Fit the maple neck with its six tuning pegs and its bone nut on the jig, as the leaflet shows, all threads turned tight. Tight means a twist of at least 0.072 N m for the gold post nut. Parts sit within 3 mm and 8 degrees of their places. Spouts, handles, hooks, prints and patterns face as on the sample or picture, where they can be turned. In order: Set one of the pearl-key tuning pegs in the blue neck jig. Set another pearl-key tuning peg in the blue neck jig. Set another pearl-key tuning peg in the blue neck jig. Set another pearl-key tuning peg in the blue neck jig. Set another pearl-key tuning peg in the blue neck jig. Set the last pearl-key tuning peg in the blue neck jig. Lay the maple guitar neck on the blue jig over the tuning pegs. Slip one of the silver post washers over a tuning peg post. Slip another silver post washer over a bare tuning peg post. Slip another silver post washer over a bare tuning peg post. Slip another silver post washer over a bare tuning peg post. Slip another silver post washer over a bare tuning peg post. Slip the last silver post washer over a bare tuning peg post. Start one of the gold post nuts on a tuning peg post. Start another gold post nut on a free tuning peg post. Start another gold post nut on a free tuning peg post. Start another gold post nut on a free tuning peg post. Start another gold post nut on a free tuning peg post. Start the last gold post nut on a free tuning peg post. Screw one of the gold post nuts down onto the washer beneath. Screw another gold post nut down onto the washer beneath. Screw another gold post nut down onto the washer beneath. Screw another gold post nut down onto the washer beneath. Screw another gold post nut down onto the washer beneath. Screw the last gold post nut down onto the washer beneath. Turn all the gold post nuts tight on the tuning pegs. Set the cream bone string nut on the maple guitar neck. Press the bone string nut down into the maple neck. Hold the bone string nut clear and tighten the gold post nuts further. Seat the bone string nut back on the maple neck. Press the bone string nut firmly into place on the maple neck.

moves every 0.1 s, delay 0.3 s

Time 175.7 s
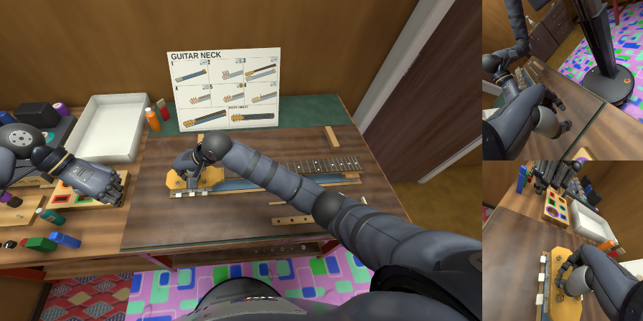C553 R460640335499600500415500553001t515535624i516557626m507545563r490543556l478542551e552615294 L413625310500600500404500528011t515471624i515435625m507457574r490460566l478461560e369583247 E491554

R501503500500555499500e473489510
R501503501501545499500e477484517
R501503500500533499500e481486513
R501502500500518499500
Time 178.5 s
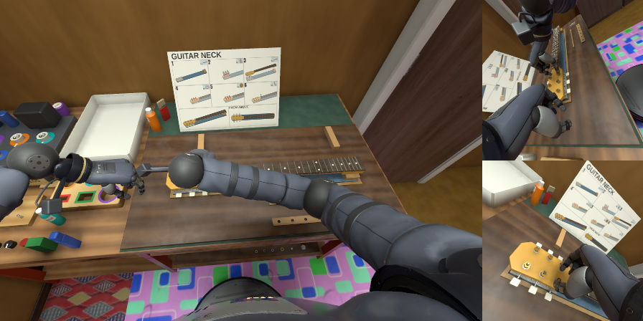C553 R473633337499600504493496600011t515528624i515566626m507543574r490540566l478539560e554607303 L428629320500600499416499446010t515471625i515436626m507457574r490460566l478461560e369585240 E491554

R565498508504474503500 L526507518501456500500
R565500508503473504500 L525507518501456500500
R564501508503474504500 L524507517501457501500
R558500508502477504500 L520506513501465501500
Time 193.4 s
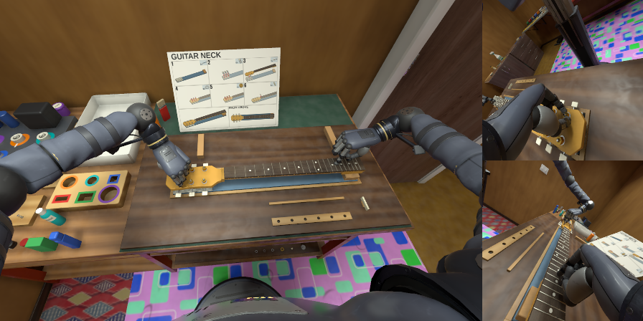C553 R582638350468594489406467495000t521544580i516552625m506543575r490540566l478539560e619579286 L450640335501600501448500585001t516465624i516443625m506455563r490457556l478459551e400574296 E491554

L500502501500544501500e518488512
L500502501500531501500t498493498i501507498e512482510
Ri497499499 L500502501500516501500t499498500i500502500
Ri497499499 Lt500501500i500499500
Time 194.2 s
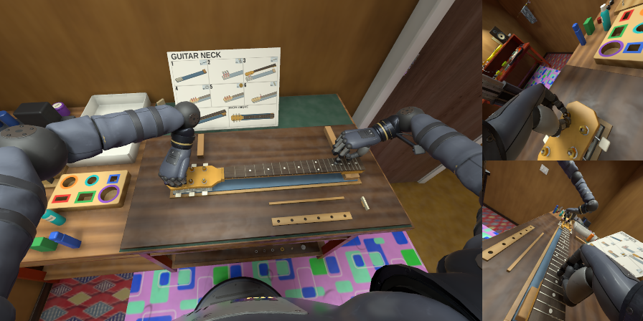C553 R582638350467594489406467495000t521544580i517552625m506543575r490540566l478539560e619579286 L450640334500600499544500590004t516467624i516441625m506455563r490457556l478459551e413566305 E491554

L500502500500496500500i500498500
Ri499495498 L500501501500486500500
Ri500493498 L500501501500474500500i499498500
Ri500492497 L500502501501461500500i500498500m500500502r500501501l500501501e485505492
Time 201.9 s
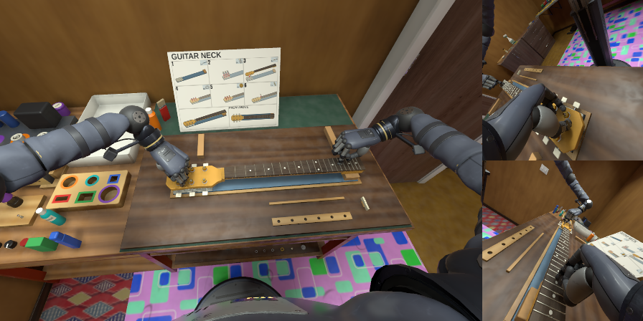C553 R582638350468594489406467495000t521544580i519540621m506543575r490540566l478539560e619578287 L450640335499600500406499533009t515470624i515437625m507457572r490459563l478459556e386569286 E491554

L500503501501460500500
Ri499500499 L500503500500463500500i499498500
L501503499500466500500
L501503500500467500500e493510485
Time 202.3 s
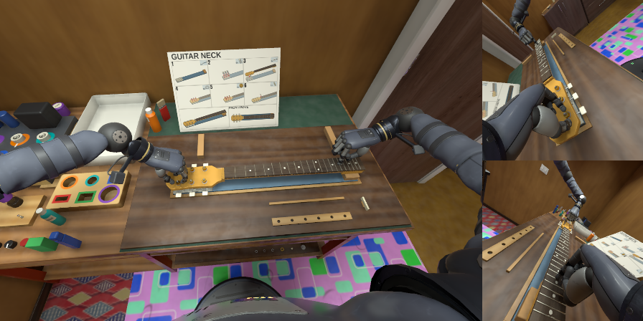C553 R582638350468594489406467495000t521544580i518541621m506543575r490540566l478539560e619578287 L450640335500600500402500479009t515470624i516438625m507457572r490460564l478460557e376566276 E491554

Ri499499500 L501503500500466500500e497529481
L500503500500463500500e502539480
Ri500498499 L500503500500459500500
Ri500497499 L499503501500454501500
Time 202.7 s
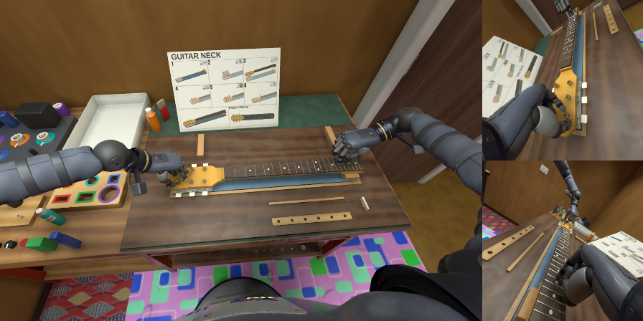C553 R582638350468594489406467495000t521544580i518542621m506543575r490540566l478539560e619578287 L450640335500600500429500429009t514471624i515436625m507456572r490460564l478460557e373570270 E491554

L500502501500450501500
L500502501500447501500
L500502501500446501500
L500502500499448501500t499495500i500503501m499500503r500500502l501501503e537526526
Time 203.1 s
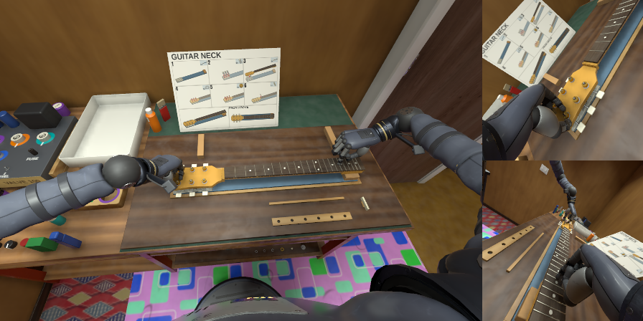C553 R582638350468594489406467495000t521544580i518541621m506543575r490540566l478539560e619578287 L450640335500600500478500403009t515471624i515436625m507456572r490460564l478460557e378584268 E491554

L500502500499457501500
Ri499499499 L500503500499470502500t499500500i501505500r500500502
Ri499499499 L500503499499485501500t501496499i501504499m500500499l500499500
Ri499500499 L500503499499498501500t501491497i501507497m500500497r500500498l500500498
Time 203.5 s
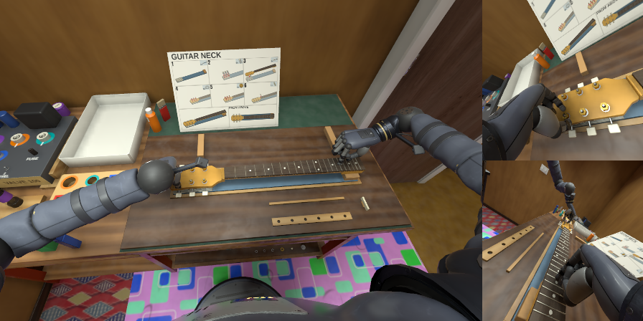C553 R582638350468594489406467495000t521544580i518541622m506543575r490540566l478539560e619578287 L450640335501600501556500417006t515468625i515438626m506457574r490460565l479461559e392595276 E491554

L500503500499512501500t502485496i502512496r500500497l500500497e490492498
L500503501499525501500m500500497r500500497l501500497
Ri499499500 L500503501499539500500m500500497r500500497
L500503501499549500500t500488496m500500497r500500497l501499498e464472479
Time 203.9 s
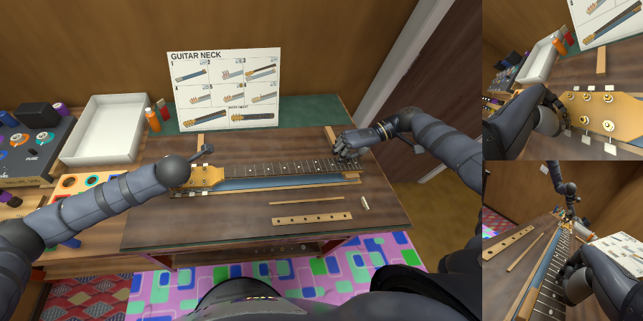C553 R582638350468594489406467495000t521544580i518542621m506543575r490540566l478539560e619578287 L450640335500600501564500423002t515466624i516442625m506456572r490460565l479461559e393596277 E491554

Ri500498499 L500503501500553500500m500500497r500500497l500500498
Ri500497499 L500503501500553500500i501510496m500500497r500500497l500500498
Ri500497499 L500503501499551499500
L500503501499548499500m500500497r500499497l500499498e485467500
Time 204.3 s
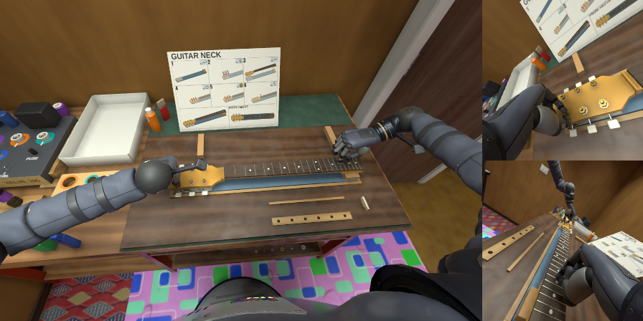C553 R582638350468594489406467495000t521544580i518541621m506543575r490540566l478539560e619578287 L450640335499600500500500400001t516465624i517443625m506456568r490460561l479460555e380586270 E491554

L500503501500542499500e491463510
Ri500498499 L500503501500537499500t499488496m500500497l500499498e497462517
Ri500499499 L500503501500535500500e502470518
L500503502500533500500m500499498r499499499l500499499
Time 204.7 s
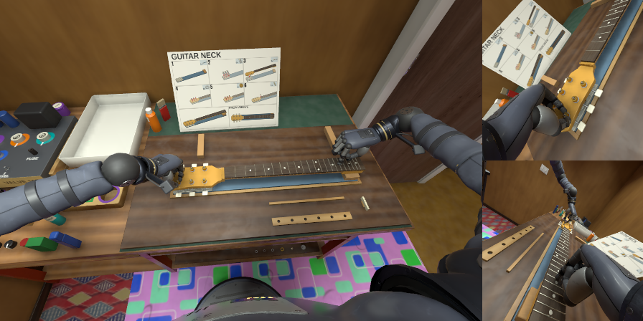C553 R582638350468594489406467495000t521544580i519540622m506543575r490540566l478539560e619578287 L450640335500600500441499419001t516465624i516443625m506456566r490459558l479460553e374572269 E491554

Ri499500499 L500503502500533500500
L500503501500536500500
L500503501499539500500r500498499
Ri499499500 L501503501499542499500
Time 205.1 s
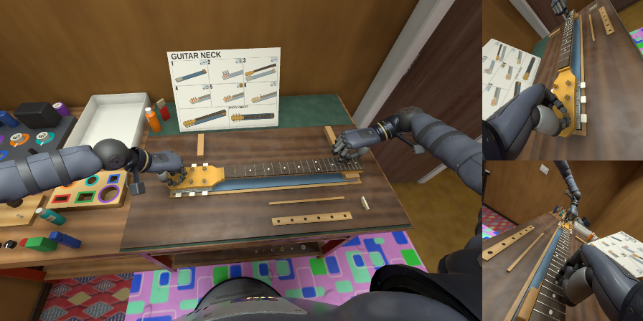C553 R582638350468594489406467495000t521544580i518541621m506543575r490540566l478539560e619578287 L450640335500600500410500457001t516465624i516442625m506455563r490459557l478459551e375565275 E491554

L501503501500544499500e523508525
Ri500498499 L501502501500546500500
Ri500497498 L501502501500549501500t497489496e533501533
L501502501499551500500
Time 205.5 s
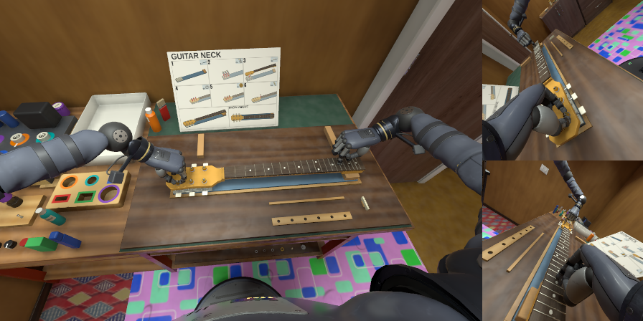C553 R582638350468594489406467495000t521544580i518541622m506543575r490540566l478539560e619578287 L450640335500600501402500521001t517465624i516442625m506455563r490457556l478458551e383569283 E491554

Ri500496499 L501502501499553500500e539498531
L501502501500554500500e539492530
Ri501496498 L501502501500555501500
Ri501495497 L501502501500555501500e534492521
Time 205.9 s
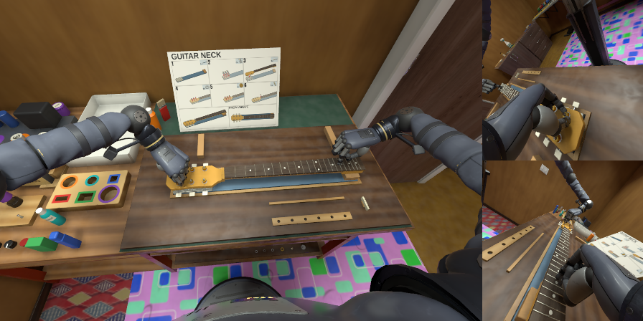C553 R582638350468594489406467495000t521544580i518541621m506543575r490540566l478539560e619578287 L450640335501600500433500574001t515464624i516442625m506455563r490457556l478458551e397569296 E491554

Ri501496498 L501502501499553501500
Ri500498499 L500502501499544500500
Ri500497499 L501502501500533500500t500492498i502508498e512492507
L501502501500518500500t500497499i501503499
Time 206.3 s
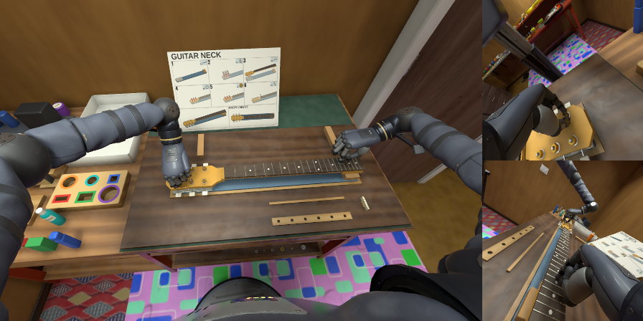C553 R582638350468594489406467495000t521544580i519539621m506543575r490540566l478539560e619578287 L450640335500600501506499600001t515464624i516442625m506455563r490457556l478458551e410566304 E491554

Ri500499499 Lt500501500i500499500
Ri499500499 Lt499502500i499498500
Ri498501500 Lt499503500i499497500
Lt500502500
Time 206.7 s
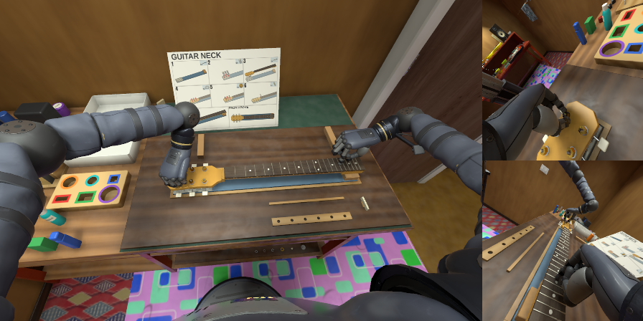C553 R582638350468594489406467495000t521543580i519540621m506543575r490540566l478539560e619578287 L450640335500600500544500590002t515465624i516441625m506455563r490457556l478458551e413564306 E491554

L501502500t500502500
Ri498502500 L501502500500498500500t500502500i500498500
Ri498502500 L501501500500488500500
L500501501500475500500
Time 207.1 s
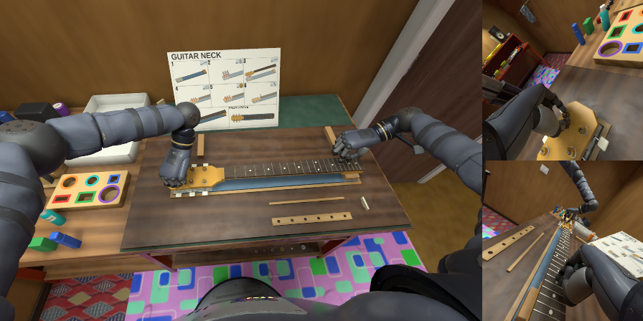C553 R582638350468594489406467495000t521544580i519540621m506543575r490540566l478539560e619578287 L450640335500600500544500590005t514467624i516439625m506455563r490457556l478458551e413564306 E491554

L500502501500460500500t500501500m500500502r500501502l500501501
Ri498501501 L500502501500448500500i500499500m500501505r500502504l501502503e476507487
L500502501500443500500i499499501m500500504r500501503l501502503
Ri499499500 L500502501500442499500t501501501m500499503r500500503e462504476
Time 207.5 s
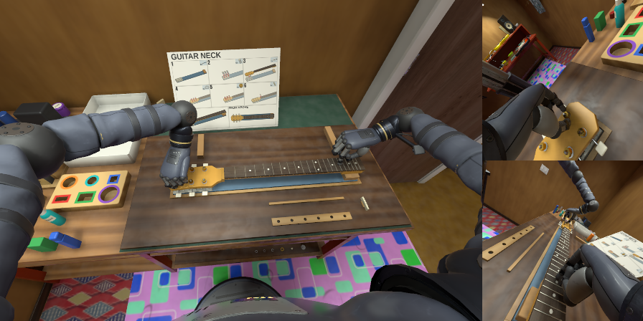C553 R582638350468594489406467495000t521544580i519541621m506543575r490540566l478539560e619578287 L450640335500600501520499598008t514469624i516438625m506455563r490457556l478458551e410566304 E491554

L500502501500443499500m500500502r500500502l500500502
L500502501500444499500i499498500e460500469
L500502501500446500500r500501501
L500502500500449500500m500501501
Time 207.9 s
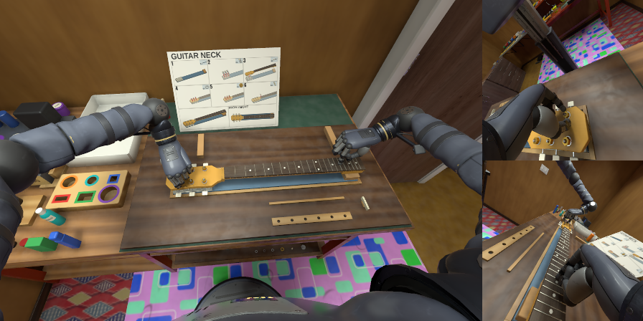C553 R582638350468594489406467495000t521544580i519540621m506543575r490540566l478539560e619578287 L450640335500600500440500580009t515470624i515438625m506455567r490458560l479460554e395568295 E491554

Ri499501500 L500502500501452500500t500500499e470493469
L500502500501455500500
L500502501501461500500
L501502501501465500500e488485488
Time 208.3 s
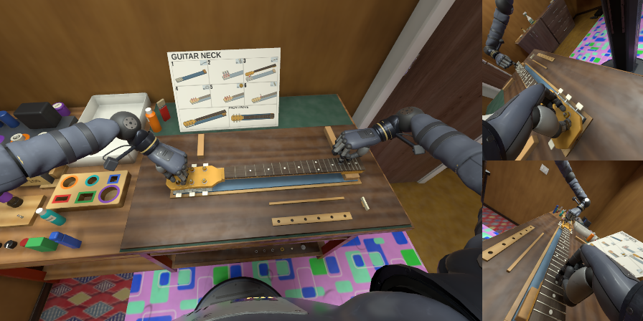C553 R582638350468594489406467495000t521544580i519540621m506543575r490540566l478539560e619578287 L450640335499600499401499515009t515470624i515437625m506456569r490459561l478460556e381567282 E491554

L500502500500467500500
Ri499500500 L501502499500469499500t500500501e493498490
L501502500500470499500e494516485
Ri499499500 L501503500500468500500i500499501e497530483
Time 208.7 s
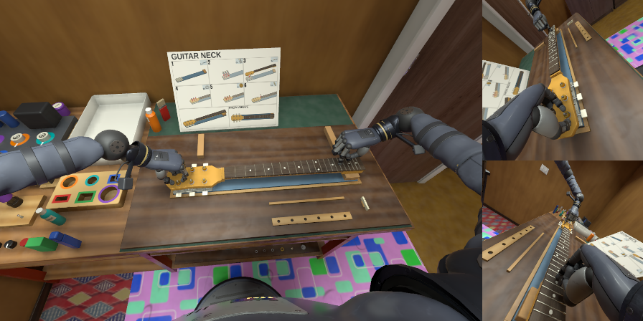C553 R582638350468594489406467495000t521544580i519540621m506543575r490540566l478539560e619578287 L450640335499600500409499459008t515470624i515437625m506457569r490459561l478460556e375561276 E491554

L500503501500463501500t501500500e501541481
L500503501500458501500i500500501
L498503502500451501500i499500500
L498503502500445501500
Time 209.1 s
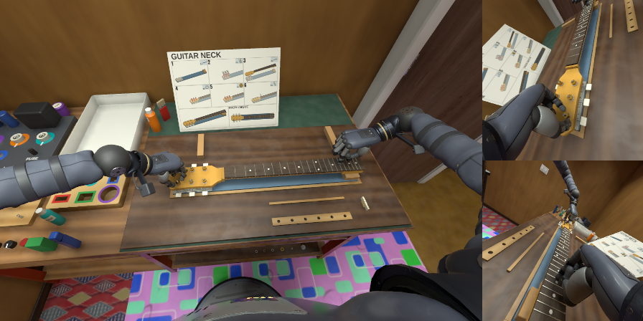C553 R582638350468594489406467495000t521544580i519540621m506543575r490540566l478539560e619578287 L450640335500600500443500418008t514470624i516437625m506457569r490459561l478460556e374572269 E491554

Ri499500500 L499503502500442501500
L500502501500443501500t500496500i500504500m500500505r500501505l501501504
Ri499501500 L500502500500453501500t500495500
Ri499502500 L500503499499466501500e528517517
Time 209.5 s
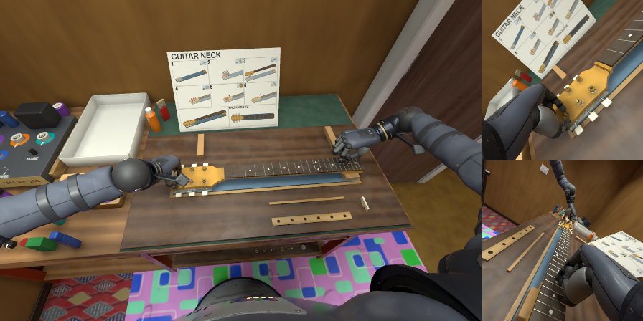C553 R582638350468594489406467495000t521544580i519539621m506543575r490540566l478539560e619578287 L450640335501600500516500401008t515470624i515438625m506457569r490459561l478460556e382586272 E491554

L500503500499482501500t501496499i501504499r500499500
L500503500499496501500t501492497i501507497m500500498r500500498l500499498
L500503500499509501500t502489496i502511496m500500497r500500497l501500497
L500503501499520501500m500500497r500500497l501500497
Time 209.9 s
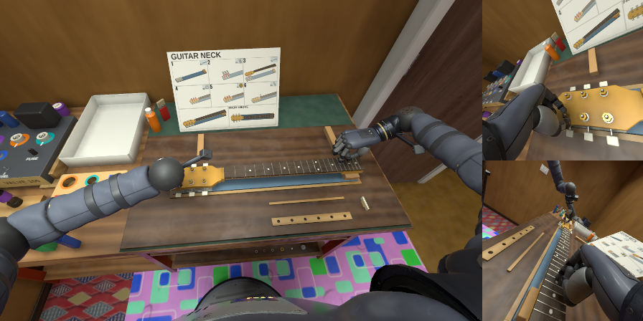C553 R582638350468594489406467495000t521544580i519541621m506543575r490540566l478539560e619578287 L450640335501600501561500421003t514467624i516441625m507457574r490460566l479461560e393594278 E491554

Ri499500501 L500502501499532500500t501489497m500500497r500500497l501500497
Ri499500500 L500502501500541500500m500500497r500500497e469476482
Ri500499500 L500503501500545500500m500500497r500500497l500500498
L500503501500544499500m500500497r500500497l500500498
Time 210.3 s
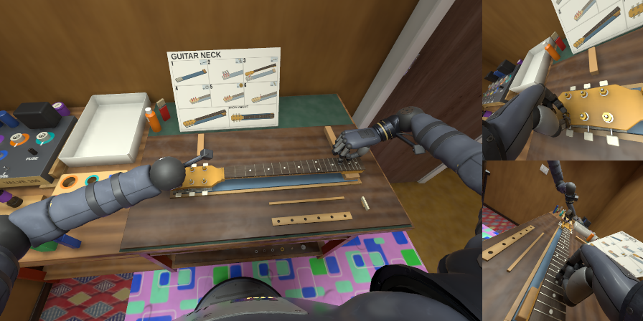C553 R582638350468594489406467495000t521544580i519541621m506543575r490540566l478539560e619578287 L450640335500600500546500411001t516466624i516443625m507457571r490460563l479461556e387591275 E491554

L500502501500536499500
L500502501500526500500t498492497i501508497m500500498l500500499
Ri499500500 L501502501500514500500t499497499i501503499m500500501r500500501
Lt499501500i500499500l500500501
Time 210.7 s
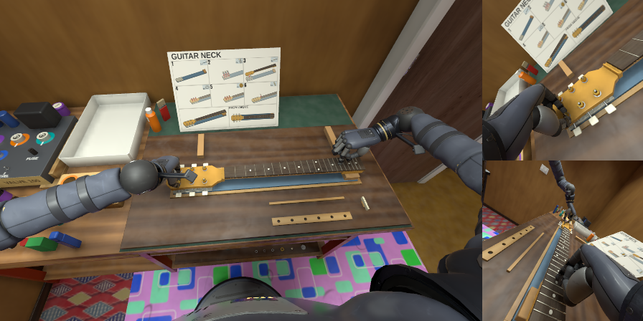C553 R582638350468594489406467495000t521544580i519540621m506543575r490540566l478539560e619578287 L450640335500600500485500401001t517465624i516443625m507456567r491460559l479461554e377581268 E491554

Ri499501500 Lt500502500i500498500
L500502501499499500500t499503500i499497500
hold
hold
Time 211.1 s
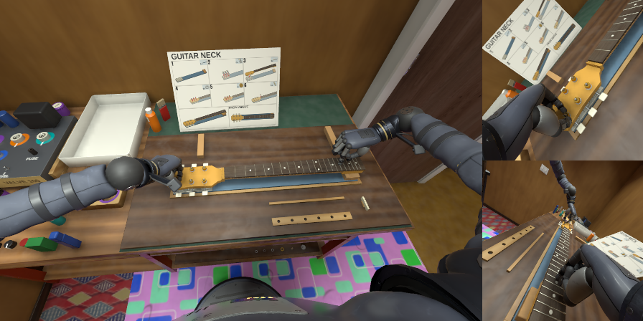C553 R582638350468594489406467495000t521544580i519540621m506543575r490540566l478539560e619578287 L450640335500600501468501405004t517467624i516441625m507456568r491460560l479461554e375579268 E491554

L500497501500492500500i500498500
L500493501500485500500i500497500
L501489500500482500500m500500502r500500502l500500502
Ri499500500 L502488500500483500500t499501500i499498500m500501503r500499504l500500504e506502508
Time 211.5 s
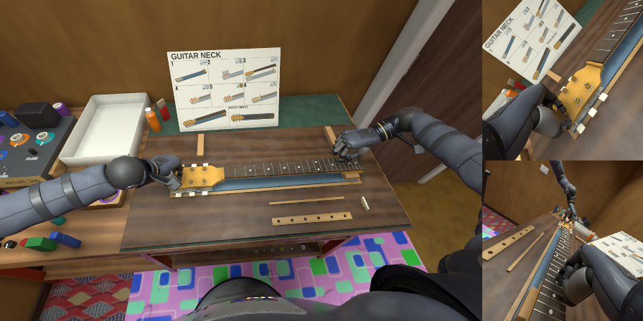C553 R582638350468594489406467495000t521544580i519540621m506543575r490540566l478539560e619578287 L450640335500600500470500405006t517469624i516440625m507456568r491460560l479461554e376579268 E491554

L506492501500489500500m500501504e507501510
L511497502i500499501r499500503
L517500502i500499501m499500502l500500502
Ri500499500 L521501503t499501500m499499502r500500502
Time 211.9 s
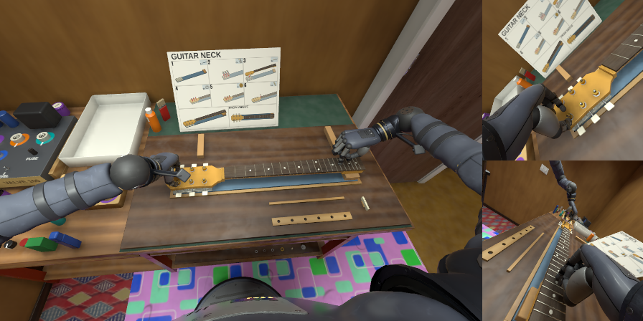C553 R582638350468594489406467495000t521544580i519540621m506543575r490540566l478539560e619578287 L451635335500600500495500400008t516470624i515437625m507457571r491459563l479461557e378581271 E491554

L519501503
L515501502m500499502r500500501
L508502501
Ri499500500 L503502500
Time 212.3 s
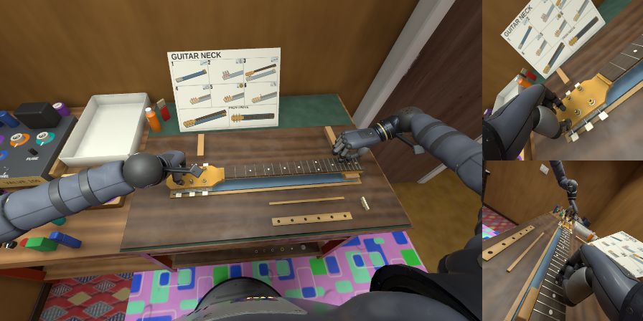C553 R582638350468594489406467495000t521544580i519539621m506543575r490540566l478539560e619578287 L458634336500600500495500400010t515471624i515436626m506457573r490460566l478461559e384584276 E491554

hold
Ri499501500
hold
Ri499502501
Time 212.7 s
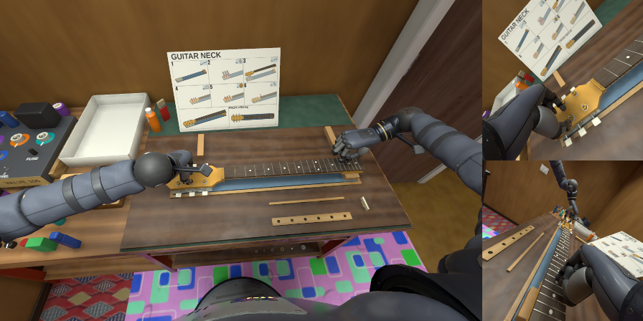C553 R582638350468594489406467495000t521544580i519540621m506543575r490540566l478539560e619578287 L460635336500600500495500400010t515471624i515436626m506456574r490460566l478461559e385585277 E491554

hold
L500506501500499500500
L500511500500498500500
Ri498503501 L501514500500498500500
L501513501t500497501i500505500
L500509501t500496501i500506500
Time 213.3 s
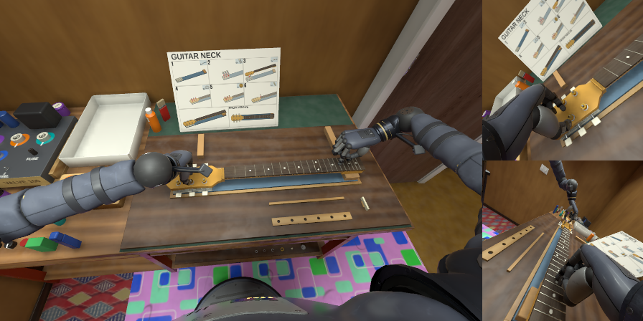C553 R582638350468594489406467495000t521544580i519540621m506543575r490540566l478539560e619578287 L460636336500600500496500400010t515471624i515436626m506456574r490460566l478461559e385586277 E491554

Ri498504501 L500504500500501500500t500495500
L500502500500502500500i501504499
L500501501500504500500t500497500i500501500
L500501501500512500500t500497500e492490499
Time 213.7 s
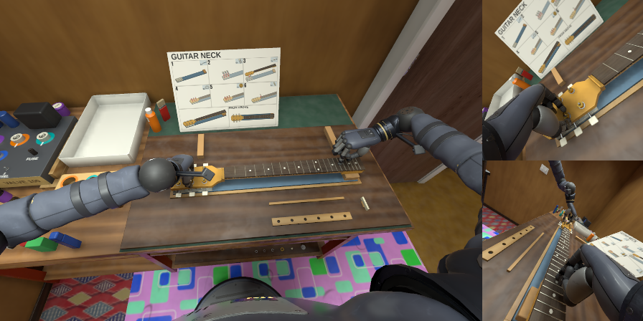C553 R582638350468594489406467495000t521544580i519540621m506543575r490540566l478539560e619578287 L460640336500600500497500400005t515468625i516440626m506456575r490460566l478461559e386587276 E491554

L500501501500522500500
Ri498502501 L500502501500534500500t500497499
L500502501500543500500t499497499i500501499
Ri499501501 L500502500499543500500t499496499
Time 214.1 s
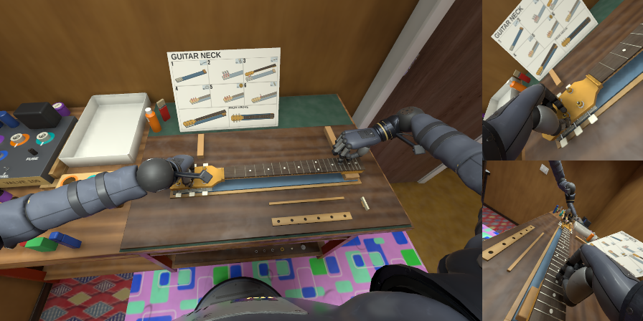C553 R582638350468594489406467495000t521544580i518541621m506543575r490540566l478539560e619578287 L460639336500600500479500402003t515466625i516441626m506456575r490460566l478461559e383584275 E491554

Ri499500500 L500502501499540499500t499496499e495468511
Ri499500500 L500502501500537499500
Ri499500500 L500502501500534500500i500502500
L501502501500534500500i500503500
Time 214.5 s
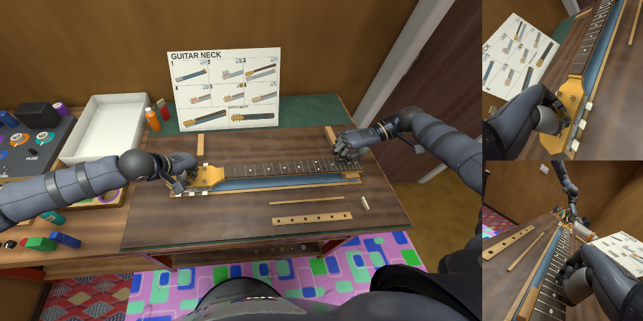C553 R582638350468594489406467495000t521544580i519541621m506543575r490540566l478539560e619578287 L461640335499600499432499427002t515465625i516440625m506456575r490460566l478461559e379572277 E491554

Ri499499500 L501501501500537499500
L501502501500540499500t499496498
L501502501499542500500
L501502500499544500500t498496498i500503498
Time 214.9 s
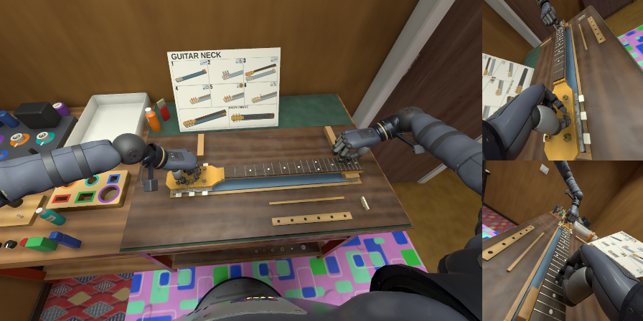C553 R582638350468594489406467495000t521544580i519540621m506543575r490540566l478539560e619578287 L460640336499600500405499470002t516465625i516441626m506456575r490460566l478461559e381569281 E491554

Ri499501500 L502502500500547500500t498496499i501504498e530503527
L502502500500549500500
Ri499502500 L501501500500551501500t500497499
Ri499502501 L501501500500553501500t501493498i501507498m500500498r500500498l501500499e541495528
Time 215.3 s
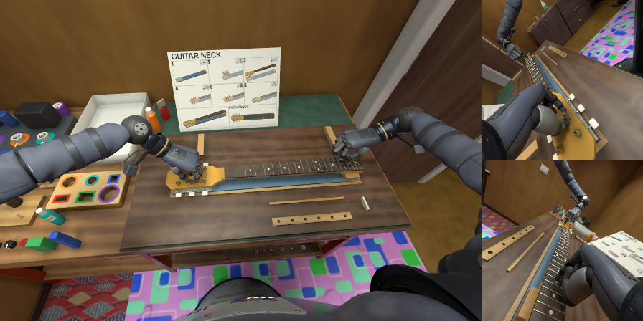C553 R582638350468594489406467495000t521544580i519540621m506543575r490540566l478539560e619578287 L461640336501600501408500540002t515465624i516441625m506456575r490460566l478461559e391572290 E491554

L501501500500554501500t501489496i501511496m500500497r500500497l501500497e542490527
Ri499501501 L501501499499555501500t501488496i502512496m500500497r500500497
L500501499500555502500m500500497r500500497l501500497e537491519
L500501500500552502500m500500497r500500497
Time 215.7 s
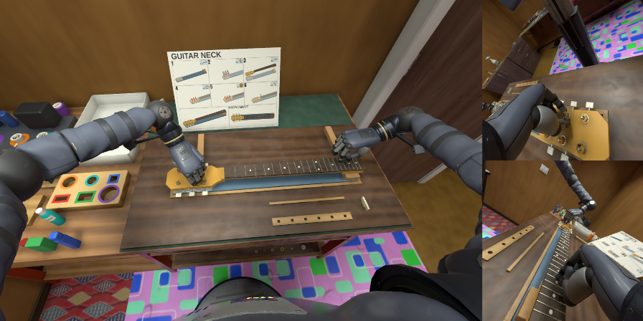C553 R582638350468594489406467495000t521544580i519540621m506543575r490540566l478539560e619578286 L461640335501600501452500588002t516465624i516442625m506456574r490460565l479461559e408570301 E491554

Ri499501500 L500501500500542501500m500500497r500500497l501499498
L500501500500529501500t500492498i501507498m500500499r500500499l500500499e512493506
Ri499501500 L500501501500514501500t500498500i500502500m500500501r500500501l500500501
Lt500501500i500499500m500500502
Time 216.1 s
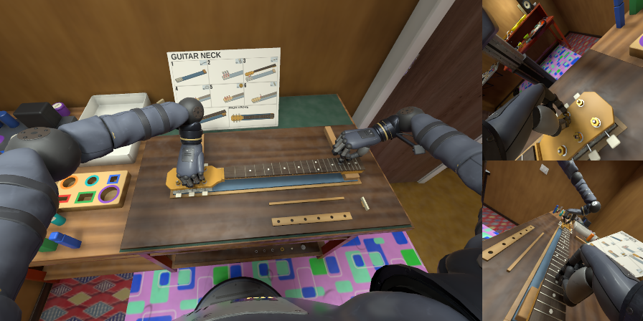C553 R582638350468594489406467495000t521544580i519541621m506543575r490540566l478539560e619578287 L461640335501600500532500595001t516465624i516442625m506456569r490460561l479461555e420568307 E491554

Lt500502500i500498500
L500501500t500503499i500497499
Lt500503500
Ri499500500 Lt500502500r500500501
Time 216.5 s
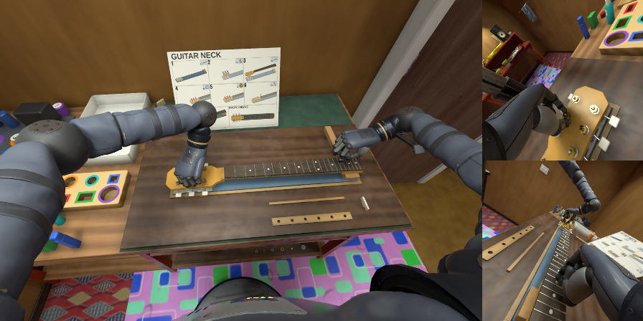C553 R582638350468594489406467495000t521544580i519540621m506543575r490540566l478539560e619578287 L461640335500600500544500590004t516466624i516440626m506456571r490460562l479461556e421566308 E491554

L500501501500496500500t500502500i499498500m500500502r500500502l500500502
L500501501500486500500t500501500
Ri500499500 L500501500500474500500i499498501r500500502
L500502500500461500500t500501501m500501501r500500502l500500502e483506493
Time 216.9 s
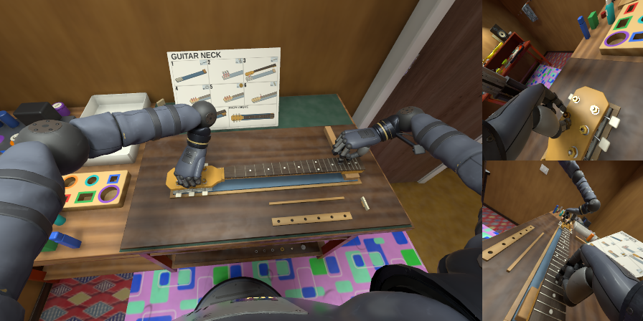C553 R582638350468594489406467495000t521544580i519540621m506543575r490540566l478539560e619578287 L461640335500600500543500590007t515469624i516438625m506456571r490460562l479461556e421566308 E491554

L500502501500451500500
L500501501500447499500m500501501
L500501500500446499500m500500501r500500501e461504481
Ri499500500 L500501501500447500500
